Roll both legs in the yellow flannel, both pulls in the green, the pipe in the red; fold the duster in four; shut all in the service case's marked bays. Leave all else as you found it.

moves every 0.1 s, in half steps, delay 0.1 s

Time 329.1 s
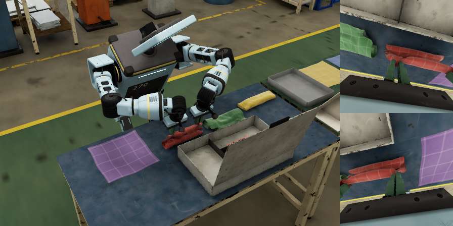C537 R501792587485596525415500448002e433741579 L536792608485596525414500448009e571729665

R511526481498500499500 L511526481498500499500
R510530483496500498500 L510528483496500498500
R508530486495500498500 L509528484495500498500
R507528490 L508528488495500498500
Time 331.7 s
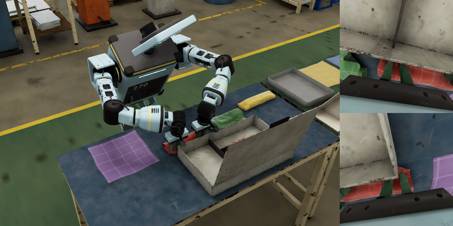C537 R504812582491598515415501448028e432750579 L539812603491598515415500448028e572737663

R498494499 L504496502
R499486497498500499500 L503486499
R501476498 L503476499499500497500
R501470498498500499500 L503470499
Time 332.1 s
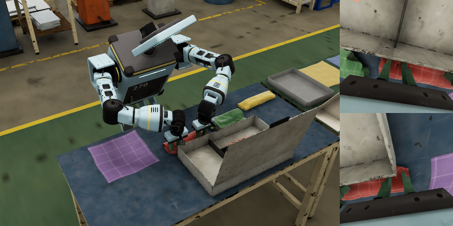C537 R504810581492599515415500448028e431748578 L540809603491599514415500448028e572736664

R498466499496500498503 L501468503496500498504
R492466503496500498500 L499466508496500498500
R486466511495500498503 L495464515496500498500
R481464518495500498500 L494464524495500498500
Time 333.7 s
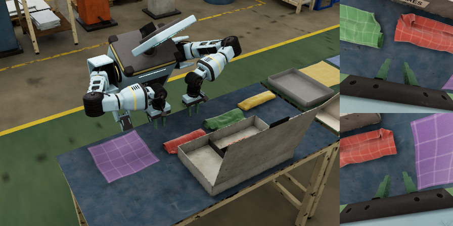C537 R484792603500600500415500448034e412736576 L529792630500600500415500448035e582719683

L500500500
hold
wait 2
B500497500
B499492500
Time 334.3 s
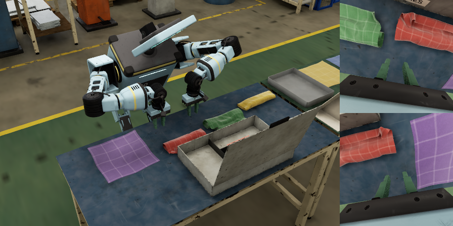C537 R484792603500600500415500448034e412736576 L529792630500600500415500448035e582719683

B499488500
B499484500
R498500499 B498480500
B498477500
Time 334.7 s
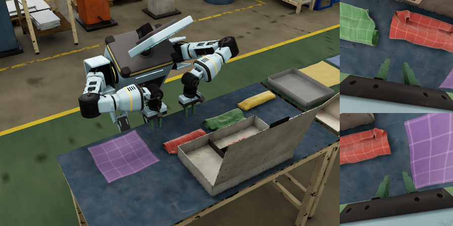C537 R479792600500600500415500448034e408736574 L524792628500600500415500448035e578719681

B498475500
B497472500
B497469500
B497467500
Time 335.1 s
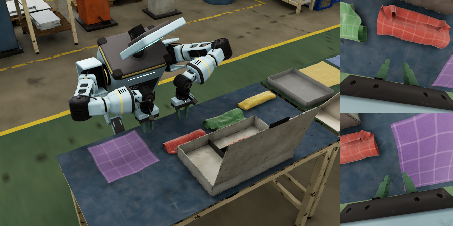C537 R468792595500600500415500448034e397736569 L514792623500600500415500448035e568719676

B497465499
R500500500 B497463499
L500500500 B497463500
B497462500
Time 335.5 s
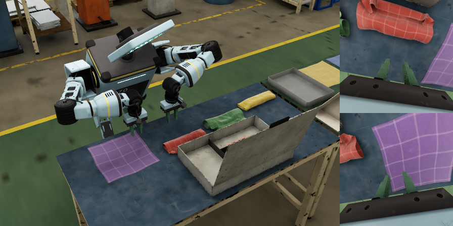C537 R454792588500600500414500448034e383736562 L499792615500600500414500448035e554719669

B497462500
B497462500
B497463500
B497465500
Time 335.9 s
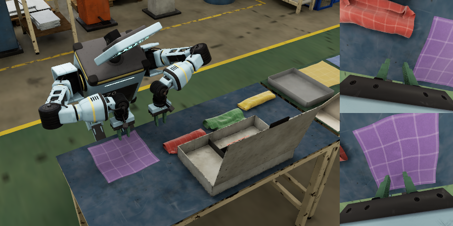C537 R439792580500600500414500448034e369736554 L484792608500600500414500448035e539719661

B497467500
B497468499
B497470499
B497473500
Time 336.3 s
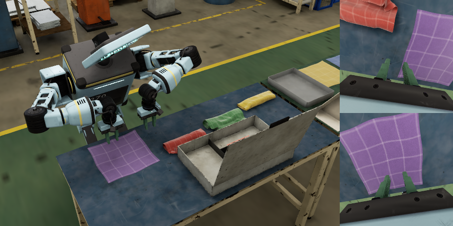C537 R426792574500600500414500448034e355736548 L471792601500600500414500448035e525719654

B498476500
B498479500
B499483500
B499487500
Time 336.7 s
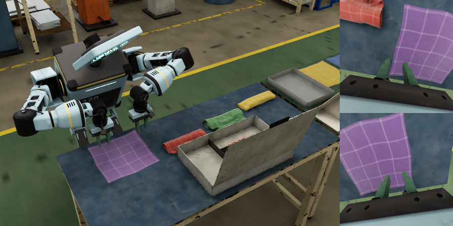C537 R415792569500600500414500448034e343736542 L461792596500600500414500448035e514719649

B499490500
B499494500
hold
hold
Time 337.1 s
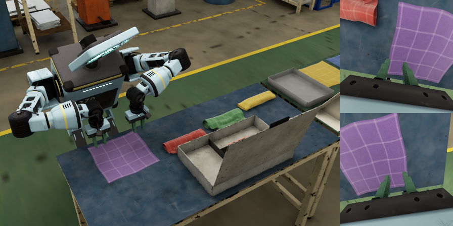C537 R413792568500600500414500448034e341736541 L458792595500600500414500448035e511719647

hold
hold
hold
R493504510 L493504510
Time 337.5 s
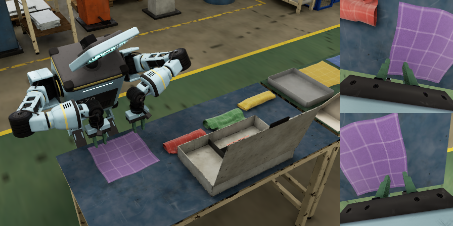C537 R413792568500600500414500448034e341736541 L459792595500600500414500448035e511719648

R487510520 L486510522
R476518535 L476518535
R467524544 L466524546
R462530551500498500500 L460530555
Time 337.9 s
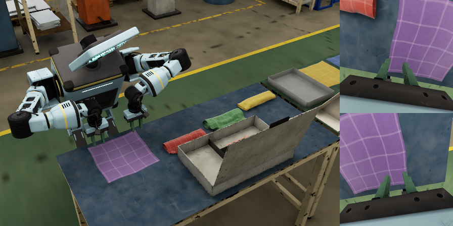C537 R409795573500600500414500448034e340737541 L455795601500600500414500448035e511719648

R463532554 L462532555e493498490
R467532549 L467532549
R474530539 L473530541
R480532530e504510500 L480530530
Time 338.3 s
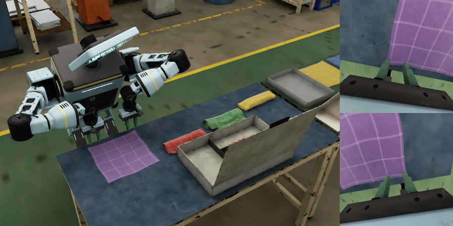C537 R401803585500600500415500448034e339742540 L446803613500600500414500448035e510720645

R485532524 L486530522
R489532519 L487532518
R491532516 L491532516
R493526510 L492528512
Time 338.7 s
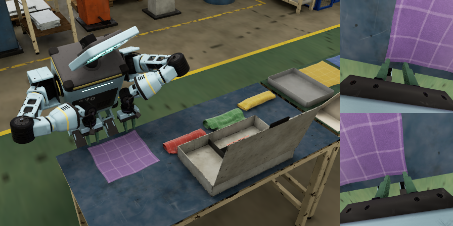C537 R399809589500600500415500448034e340744540 L443809617500600500414500448035e509723642

R494522508 L494524508
R498518505 L498518504
R500514500 L500514500
R501512498 L500510500
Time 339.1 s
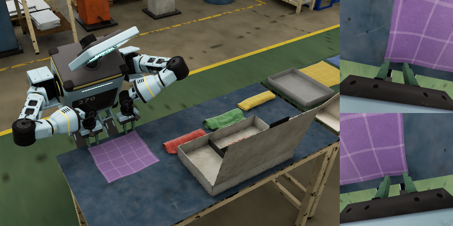C537 R398814591500600500415500447034e340747540 L443814619500600500414500448035e509726639

R500510500 L500510500
R500506500 L500508500
R500504500
R500504500500500500497 L500504500500498500497
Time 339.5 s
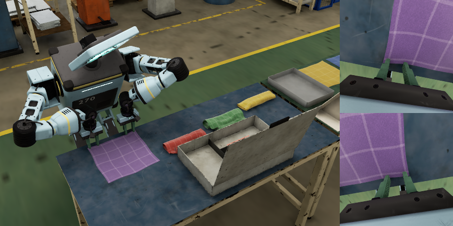C537 R398816591500600500415500448034e341749540 L443815619500600500414500448035e509728639

hold
R500502500500500500490
L502504501500500500508
R500504500500500500509
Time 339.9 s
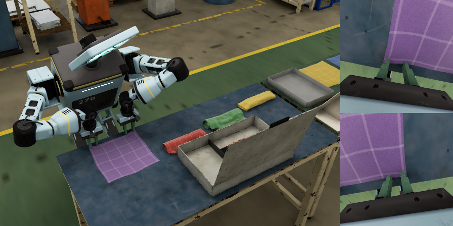C537 R398816591500600500415500448024e341749540 L442815619500600500415500447034e509728639

hold
hold
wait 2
R500502500502500501495 L500504500502500501495
R502504501502500501490 L498504499502500501490
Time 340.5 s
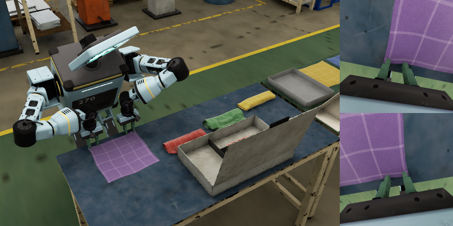C537 R398816591500600500415500447032e341749540 L443815619500600499415500447033e509728639

L499504497
R502504501500500500495 L499504497501502498495
R504504502 L496504498
R504504502500500500495 L496504498500500500495
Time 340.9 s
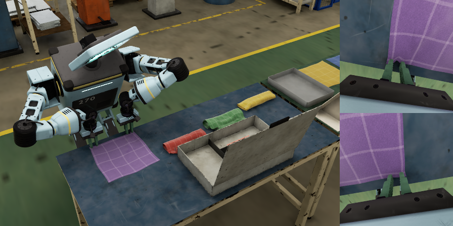C537 R398816591500600500415500447018e341749540 L442815618500600500415500448018e508728638

hold
R504504502500500500495 L498504499500500500496
L497504497
R504504502500500500497 L497504497502500501497
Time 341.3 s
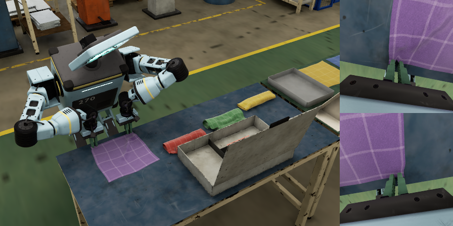C537 R399816591500600500415500447008e342749540 L441815618500600499415500448010e508728638

hold
R504504502 L498504499500500500495
L496504498
R504504502
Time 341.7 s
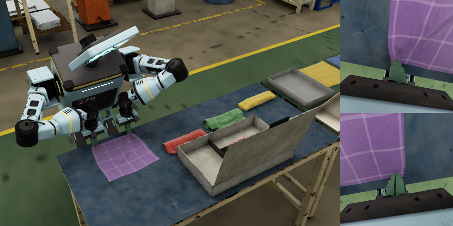C537 R400816592500600499415500447001e343749540 L441815617500600500415500448000e507728637

hold
hold
hold
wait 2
L502504501500500500510
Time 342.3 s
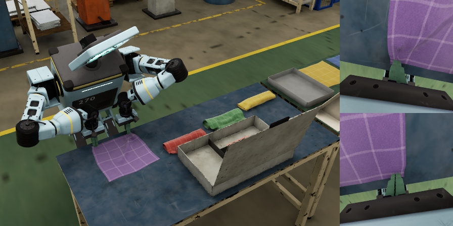C537 R400816592500600499415500447001e344749540 L441815617500600500415500448000e507728637

L504504502500500500516
L505504502
L505504502502500501508
L505504504
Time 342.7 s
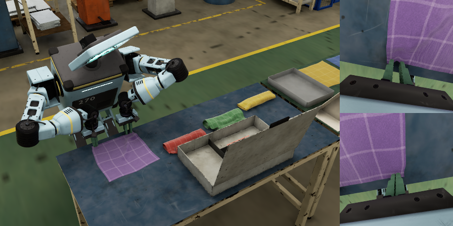C537 R400816592500600499415500447001e344749540 L441815618500600500415500448022e508728638

L505504504500500500509
L505504502
L505504502
L505502502
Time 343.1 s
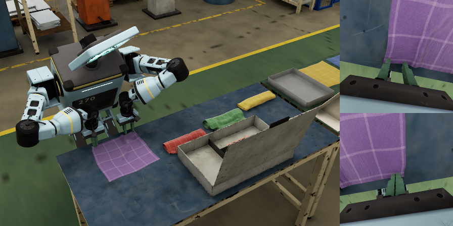C537 R400816592500600499415500447001e344749540 L442815618500600499415499448032e509728639

L504498502e497492501
L503494499
L502492496501500498503
L502496495
